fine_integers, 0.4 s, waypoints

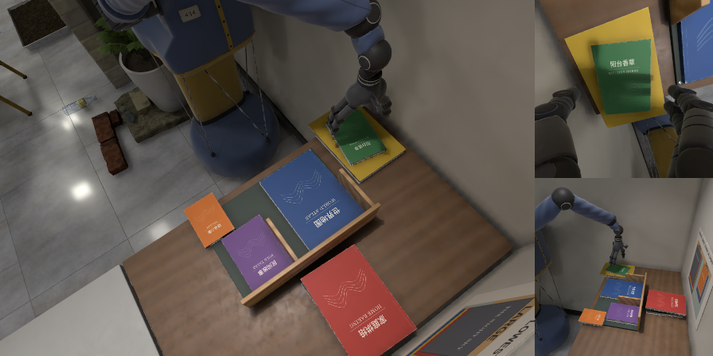R 763 190 120, 0 0 -100, -35 -94 0, 145, tips 0 -85 177, 15 83 178, -15 83 178. Base. Camera 1161 -303 992, -41 16 -90, 55 83 -10
76270,19008,12038,-30903,5520,-45,14494,0,-8455,17693,1517,8300,17842,-1517,8277,17810,0,0,0

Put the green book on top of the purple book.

76383,18927,12397,-31207,3126,-8,14543,0,-8478,17686,1517,8312,17878,-1517,8301,17850,1,-4,-4
